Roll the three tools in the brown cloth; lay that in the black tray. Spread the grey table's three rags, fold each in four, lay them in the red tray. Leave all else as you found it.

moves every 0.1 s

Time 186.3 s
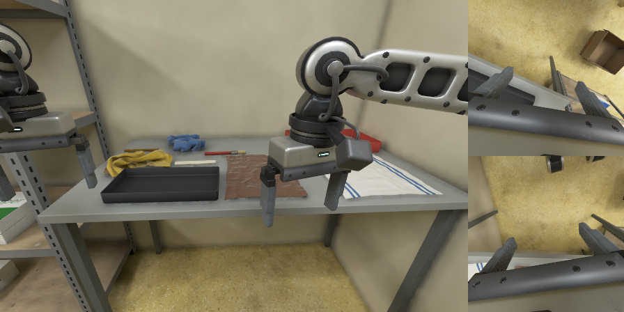C524 R527556315500600500405500468110e597512299 L421550322500600500405500468110e396507255 E482524

hold
R500499500 L500499500
R500495500e500495500 L500495500e500495500
R500489500e500489500 L500489500e500489500
R500485500e500484500 L500484500e500484500
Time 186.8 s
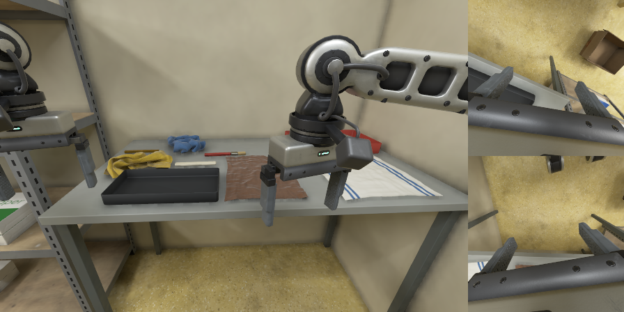C524 R527555315500600500405500468110e597512299 L421549322500600500405500468110e396507255 E482524

R500481500e500481500 L500481500e500481500
R500476500e500478500 L500477500e501478500
R500473500e499477500 L500474500e501477500
R500475500e500478500 L500475500e501478500
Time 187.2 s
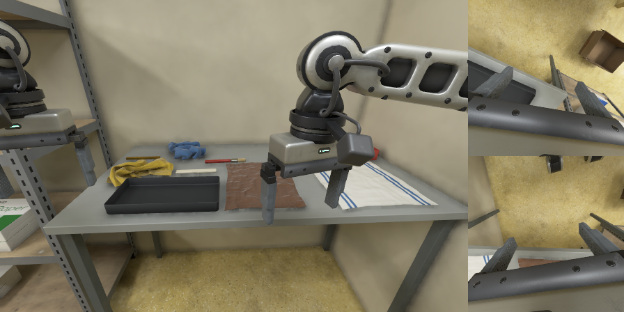C524 R527554315500600500405500468110e596511299 L421548322500600500405500468110e397507255 E482524

R500478500e500479500 L500478500e500479500
R500479500e500479500 L500479500e500479500
R500481500e500479500 L500480500e500479500
R500480500e500479500 L500480500e500479500
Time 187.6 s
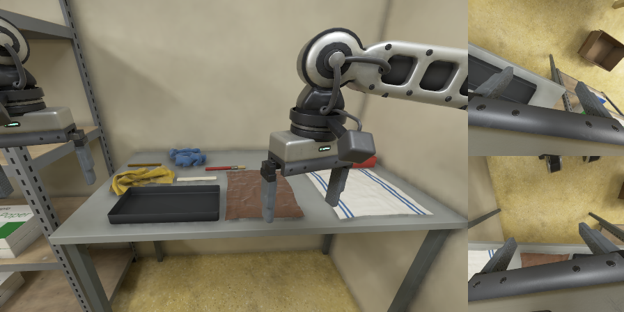C524 R527554315500600500405500468110e596511299 L421548322500600500405500468110e397507255 E482524

R500479500e500479500 L500479500e500479500
R500479500e500479500 L500479500e500479500
R500479500e500479500 L500479500e500479500
R500480500e500479500 L500480500e500479500
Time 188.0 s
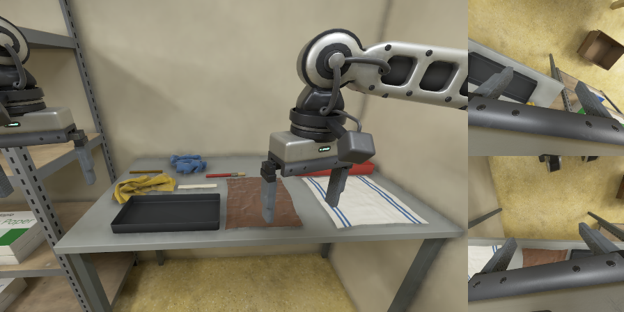C524 R527554315500600500405500468110e596511299 L421548322500600500405500468110e397506255 E482524

R500479500e500479500 L500479500e500479500
R500479500e500479500 L500478500e500479500
R500480500e500479500 L500480500e500480500
R500481500e500480500 L500481500e500480500
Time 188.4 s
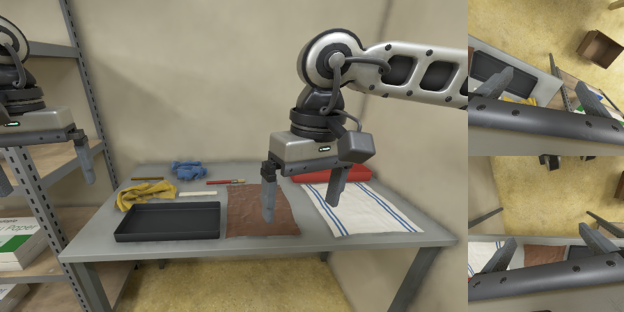C524 R527554315500600500405500468110e596511299 L421548322500600500405500468110e397506255 E482524

R500480500e500480500 L500481500e500480500
R500479500e500480500 L500479500e500480500
R500481500e500480500 L500480500e500480500
R500481500e500480501 L500481500e500480500
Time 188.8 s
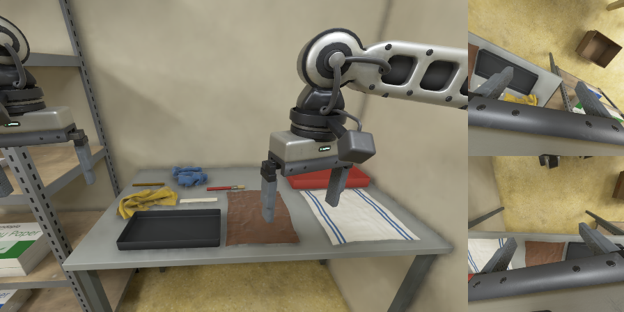C524 R527554315500600500405500468110e596511299 L421548322500600500405500468110e397506255 E482524

R500479500e500479500 L500479500e500479500
R500479500e500479500 L500480500e500480500
R500483500e500481500 L500483500e499481500
R500489500e501484501 L500489500e498484500
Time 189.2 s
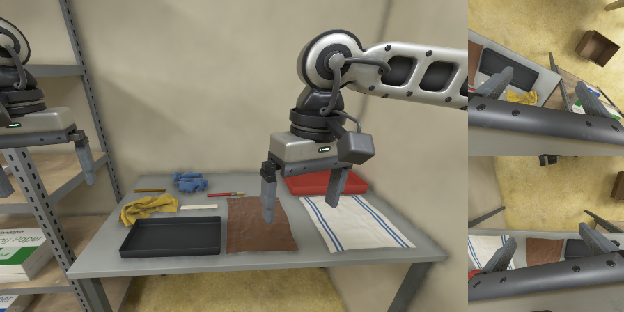C524 R527554315500600500405500468110e596511299 L421548322500600500405500468110e397507255 E482524

R500494500 L500494500
R500498500
hold
hold
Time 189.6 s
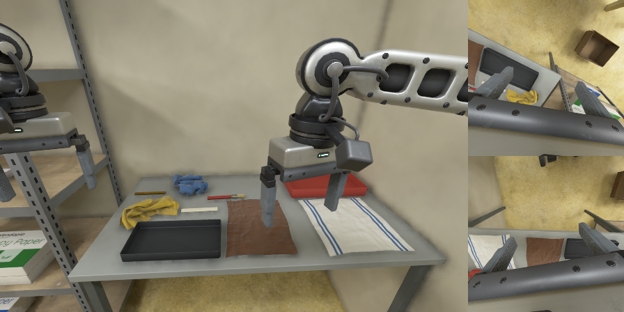C524 R527556315500600500405500468110e597512299 L421550322500600500405500468110e396507255 E482524

L500499500
hold
E500508
E500531
E500560
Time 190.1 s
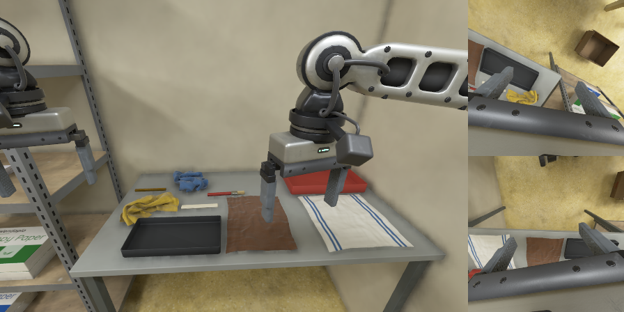C526 R527555315500600500405500468110e597511300 L421549322500600500405500468110e396506255 E482526

E500579
E500578
E500555
hold
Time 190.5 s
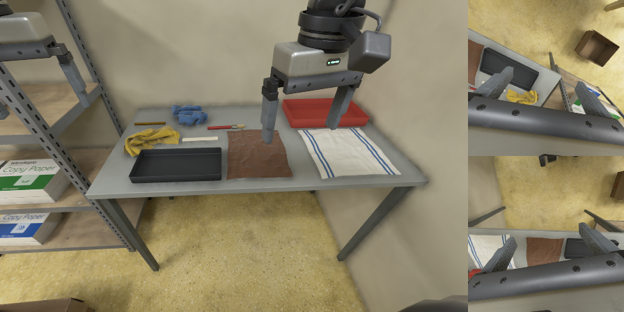C544 R527548317500600500405500468110e597504302 L421542324500600500405500468110e396499258 E482543

hold
hold
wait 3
E501501
E513516
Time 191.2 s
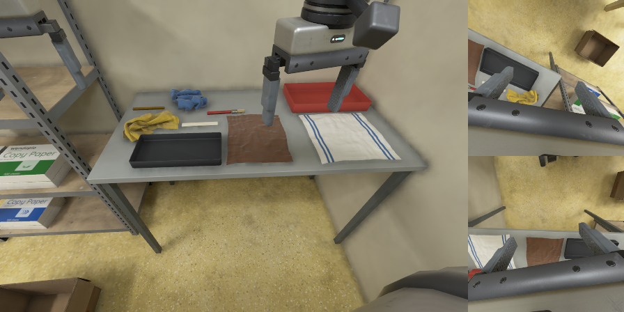C546 R527547318500600500405500468110e597503302 L421541325500600500405500468110e396498258 E482546

E534543
E556571
E567584
E560575
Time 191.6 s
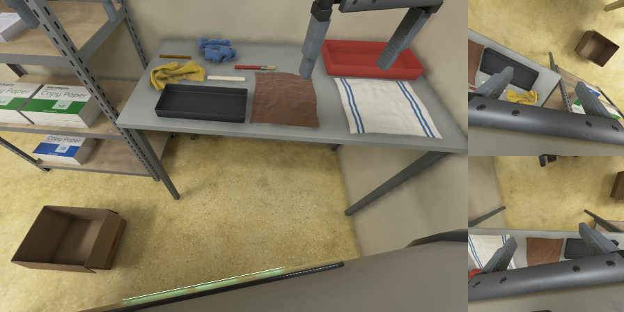C559 R543542314500600500401500486110e609498286 L440536341500600500401500486110e403494280 E492559

hold
hold
hold
hold
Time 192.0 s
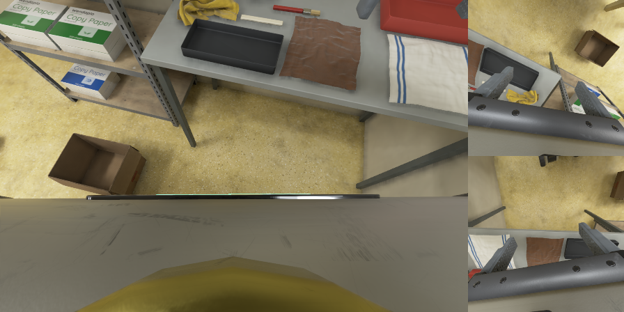C569 R553540311500600500400500499110e615496274 L455534351500600500400500499110e411491295 E500569

hold
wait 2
B500500499
B501500493
B502500484
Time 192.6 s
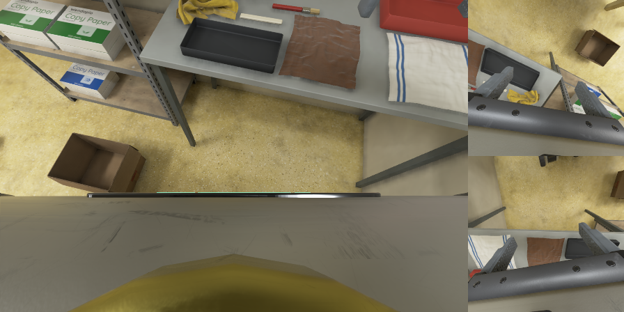C569 R554540311500600500400500500110e615496275 L455534351500600500400500500110e410491295 E500569

B504500474
B506500464
R501500500 L501500501 B507500454
B508499445
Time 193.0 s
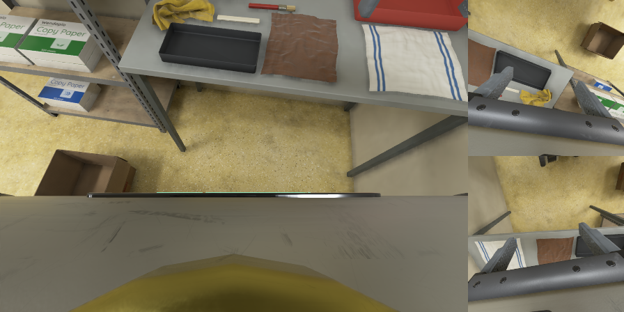C569 R554540311500600500400500500110e614496276 L455534351500600500400500500110e410491293 E500569

R501500499 L502500500 B509499438
B510499432
B510500427
R500500500 B511500423
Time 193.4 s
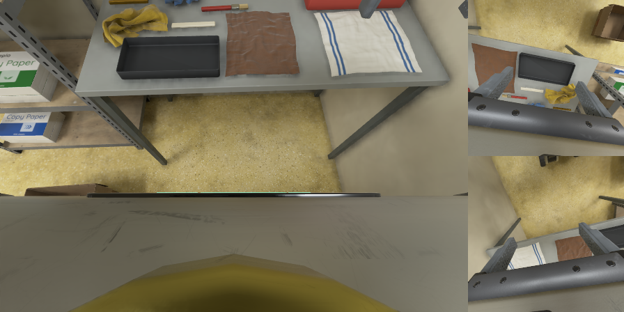C569 R554540311500600500400500499110e614496277 L456534351500600500400500500110e409491293 E500569

B512499420
B512499418
B512499417
B512499418
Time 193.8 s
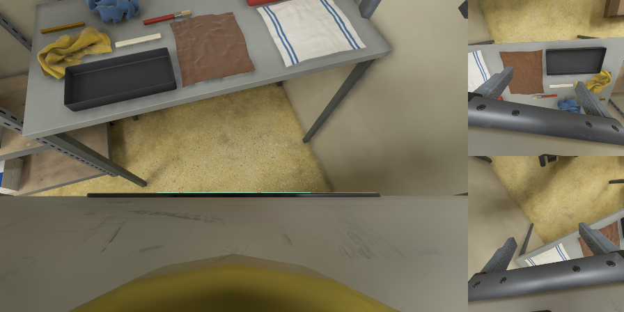C569 R554540311500600500400500499110e613496277 L456534351500600500400500500110e409491292 E500569

B511499421
B511499425
B510499430
B509499436
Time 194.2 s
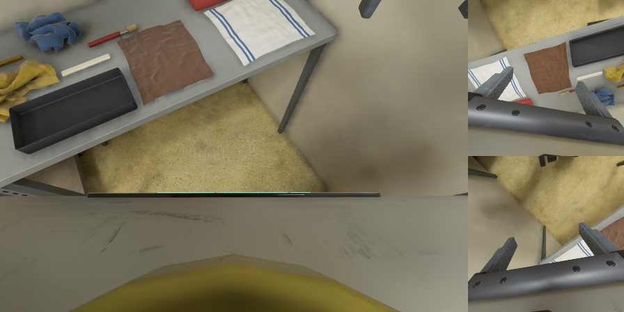C569 R554540311500600500400500499110e614496276 L456534351500600500400500500110e409491293 E500569

B508500444
B507500452
B506500460
L499500500 B505500470
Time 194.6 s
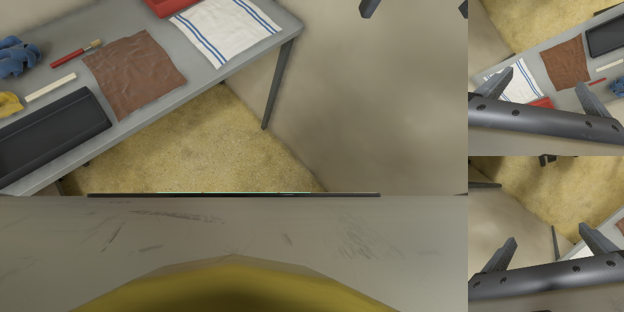C569 R554540311500600500400500499110e614496275 L456534351500600500400500500110e410491294 E500569

R500500500 B503500480
B501500490
R498500500 L498500499 B503500501
R499500500 B511500514
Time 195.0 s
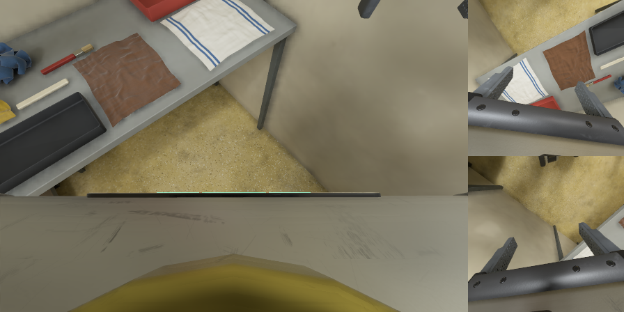C569 R553540311500600500400500499110e615496274 L455533351500600500400500500110e411491296 E500569

B522500528
R499501503 B533501540
L499501502 B543502551
B550503560
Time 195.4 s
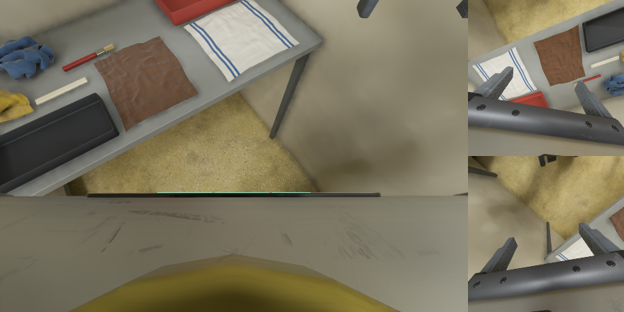C569 R553540311500600500400500499110e616496269 L455533351500600500400500499110e412491295 E500569

R499500502 B556503567
L499501500 B560504573
B563505577
B564505578
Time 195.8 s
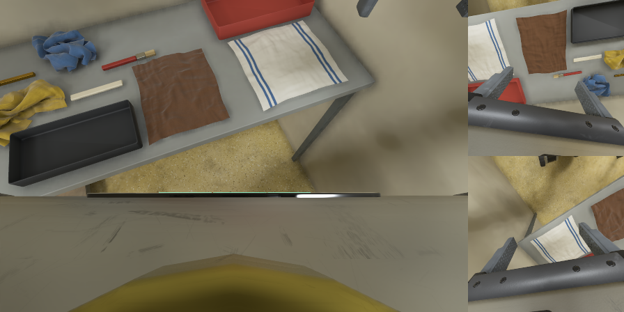C569 R553540311500600500400500499110e616496268 L455534351500600500400500499110e412491294 E500569

B563504577
B561504574
B556504569
B550503561
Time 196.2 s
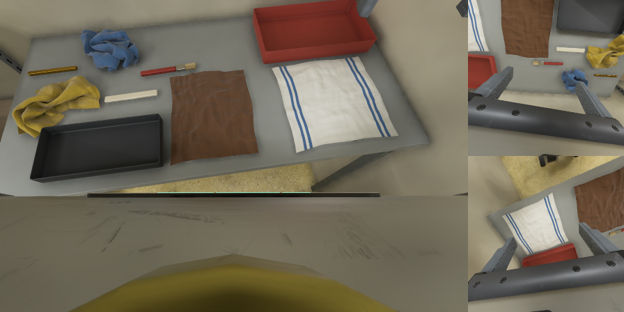C569 R553540311500600500400500499110e616496269 L455534351500600500400500500110e412491294 E500569

B542502552
B533502541
L501499499 B524501529
R500499498 L501499499 B513500516
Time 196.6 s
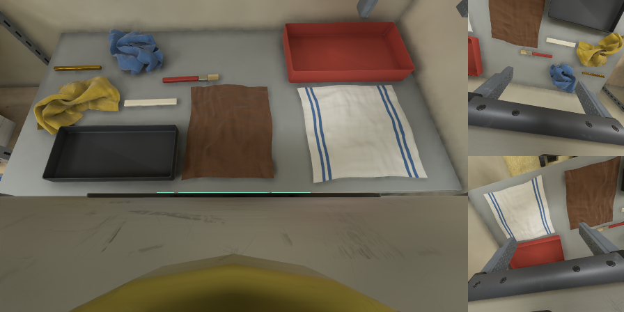C569 R553540311500600500400500500110e615496273 L455534351500600500400500499110e411491295 E500569

R501500498 L502499499
R502500497
hold
hold
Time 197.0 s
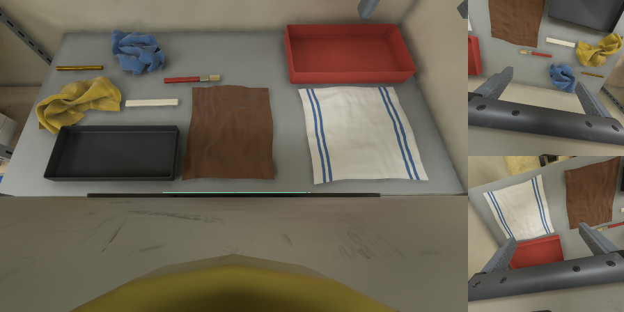C569 R553540311500600500400500499110e615496275 L455534351500600500400500500110e411491296 E500569

hold
hold
hold
E500494
E500472
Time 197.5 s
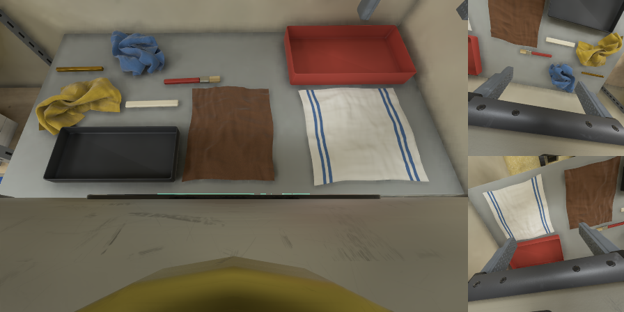C568 R554540311500600500400500499110e615496274 L455534351500600500400500500110e411491295 E500568

E500444
E500425
E500428
E500451
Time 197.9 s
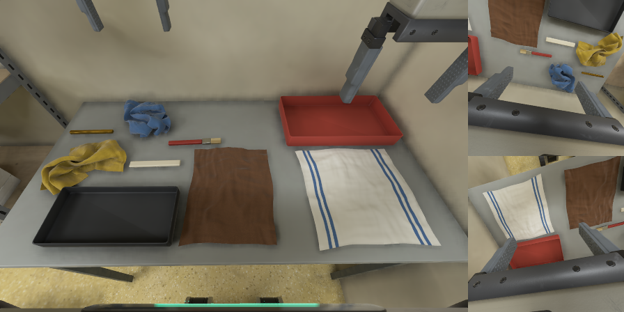C552 R553545306500600500400500499110e615501270 L455539346500600500400500499110e411496291 E500552

hold
hold
hold
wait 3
R500501500 L500501500
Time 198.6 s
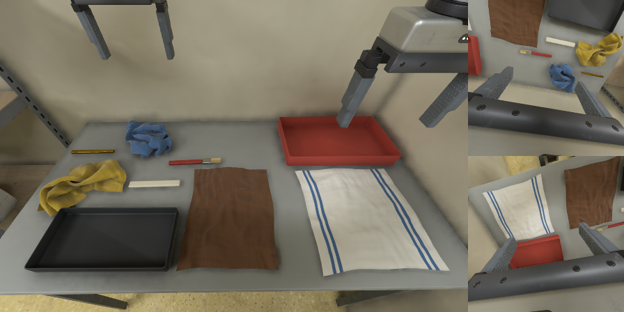C549 R553546305500600500400500499110e615502269 L455540345500600500400500499110e411497290 E500549

R500504500e500504500 L500504500e500504500
R500511500e500511500 L500511500e500511500
R500519500e500518500 L500519500e500518500
R500525500e501523500 L500525500e499523500
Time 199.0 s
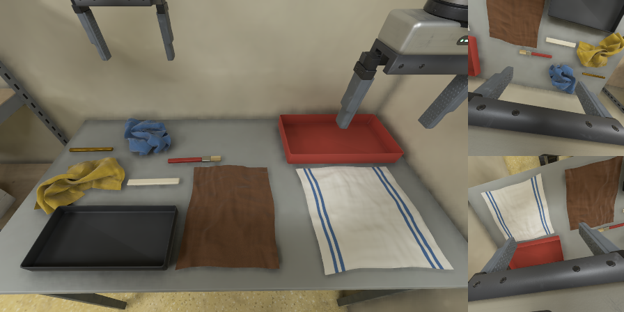C549 R553547305500600500400500499110e615502269 L455540345500600500400500499110e410498290 E500549

R500527500e501524500 L500527500e499524501
R500524500e500523500 L500524500e499523500
R500522500e500522500 L500522500e500522500
R500521500e500522500 L500521500e500521500
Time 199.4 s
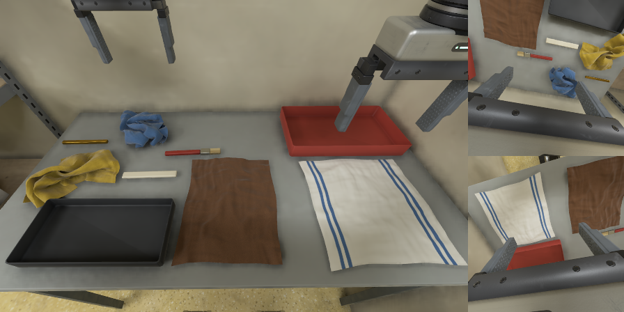C549 R553548305500600500400500499110e615503269 L455542345500600500400500499110e410498290 E500549

R500520500e500521500 L500520500e500521500
R500520500e500520500 L500520500e500521500
R500519500e500520500 L500520500e500520500
R500520500e500520500 L500520500e500520500
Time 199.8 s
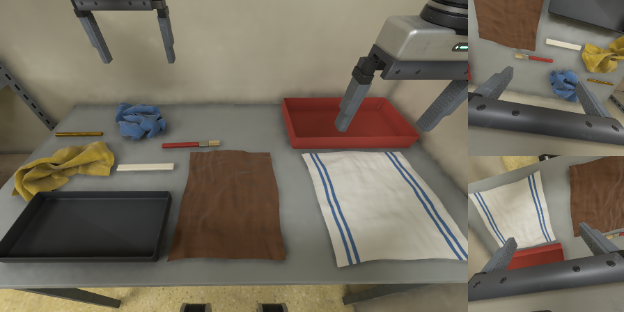C549 R553548305500600500400500499110e615503269 L455542345500600500400500499110e410498290 E500549

R500519500e500520500 L500519500e501519500
R500514500e499518499 L500514500e502518499
R500506500e499510500 L500507500e502511500
hold
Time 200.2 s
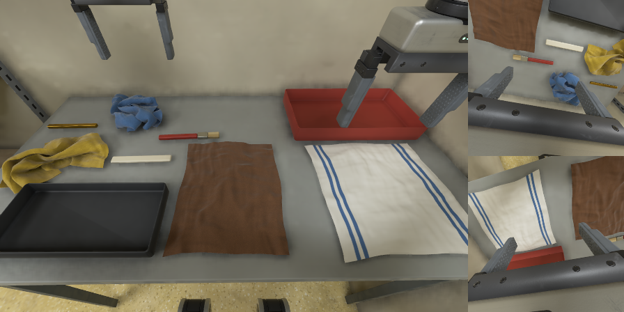C549 R553546305500600500400500499110e615502269 L455540345500600500400500499110e411497290 E500549

hold
hold
hold
R500501500 L499504499500496500500
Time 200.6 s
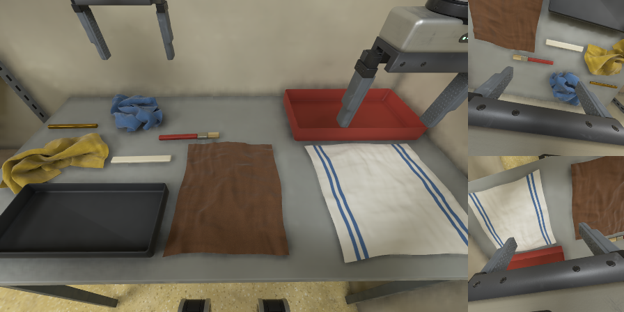C549 R553546305500600500400500499110e615502269 L455540345500600500400500499110e411498290 E500549

L497508498500492500494
L496511498500490500500
L495513498500488500491
L495514498500487500500
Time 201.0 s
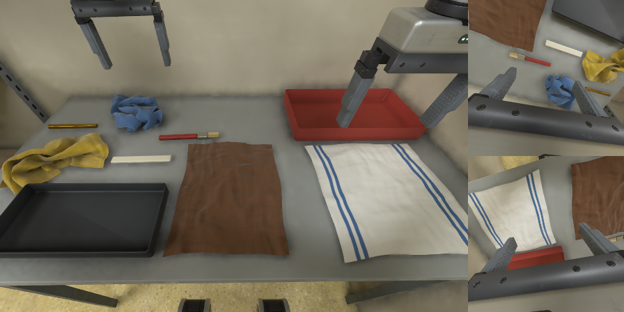C549 R553546305500600500400500499110e615502269 L454544344500600500401500485100e408499289 E500549

L495515497500486500496
L494516497500485500500
L493517497500484500495
L493518497500483500500
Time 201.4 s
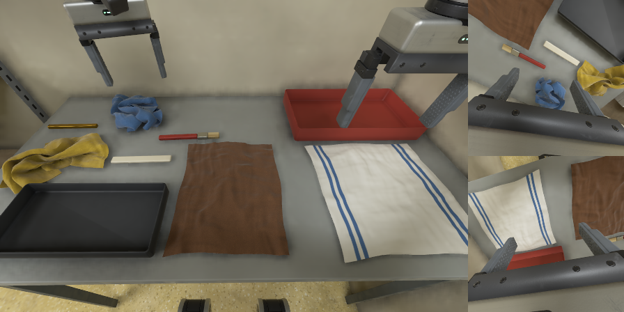C549 R553546305500600500400500499110e615502269 L451551343500600500407500464091e405501288 E500549

L494518497500482500495
L494519496500482500500
L493520496500482500494e493503496
L492520497500481500500
